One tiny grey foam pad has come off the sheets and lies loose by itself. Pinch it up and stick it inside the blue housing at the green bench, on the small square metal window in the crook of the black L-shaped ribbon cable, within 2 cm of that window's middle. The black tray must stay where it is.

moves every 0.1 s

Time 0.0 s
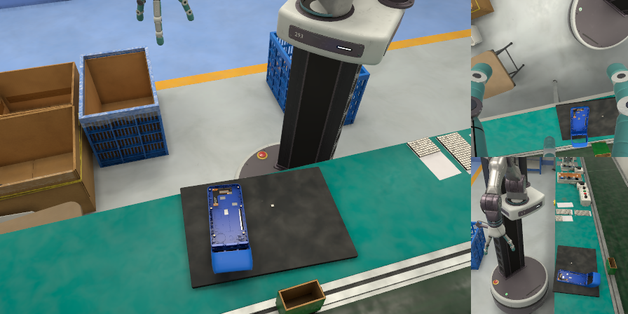C549 R454611447500600500588500452119t500431623i559534623m441534623e504529458

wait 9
Rt500501500i499500500m501500500
R502501497t500512500i490494500m510494500
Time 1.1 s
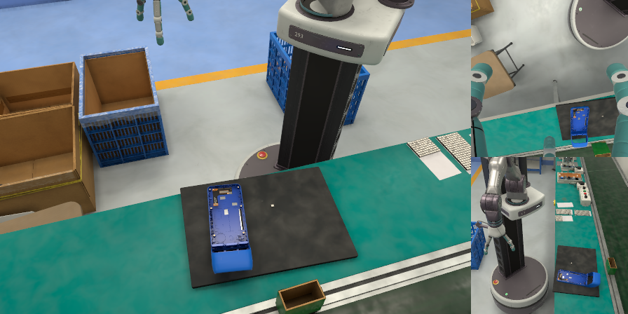C549 R454611447500600500588500452119t500432623i558534623m442534623e504529458

R505503493
R511506487500500501500t500511499i491495499m509495499
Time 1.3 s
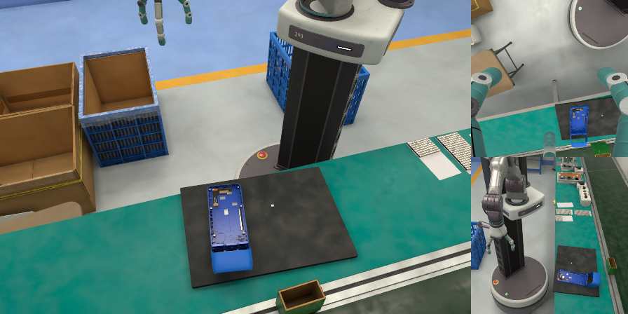C549 R455612445500600500588500452102t500442624i550529624m450529624e504529457

R516509482t500507499i491495499m509495499
R522512475500500501500t500506500i490494500m510494500
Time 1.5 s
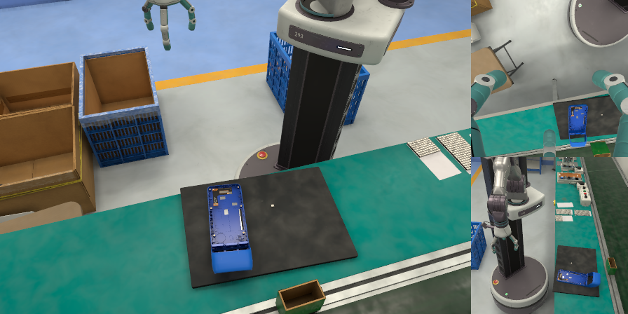C549 R458614441500600500588500452092t500447623i545526623m455526623e505528456

R525515471499500501500t500505500i489494499m511494499
R528517466499500502500t500505500i489494495m511494495
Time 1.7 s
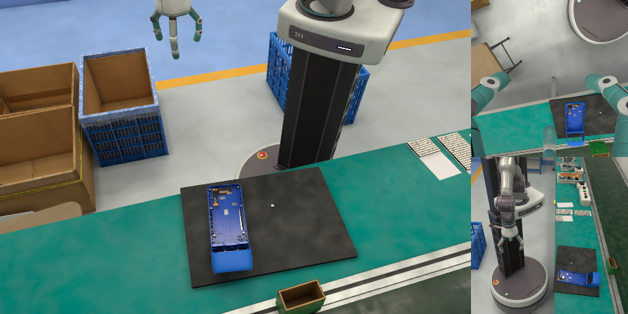C549 R464618435498600499588501452080t500450623i539522623m461522623e507527453

R531519464499500502500t500506500i489494492m511494492
R533521462499500502500t500508499i489493489m511493489
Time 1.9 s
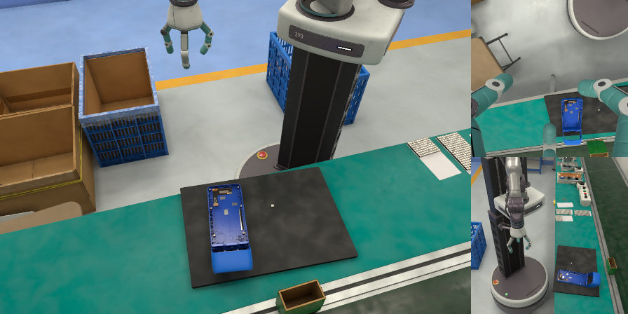C549 R470622427497600499588502452066t500453623i531518617m469518617e510527449

R533523462498499501500t500509496i490494492m510494492
R532524462498499501500t500509494i491495496m509495496
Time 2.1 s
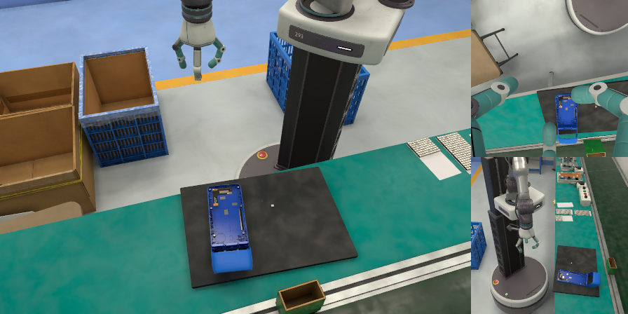C549 R477626420496600497588502453052t500460621i525514612m475514612e511528444

R532524462498500501500t500510492i491495499m509495499
R532525462498500501500t500512492i489494500m511494500
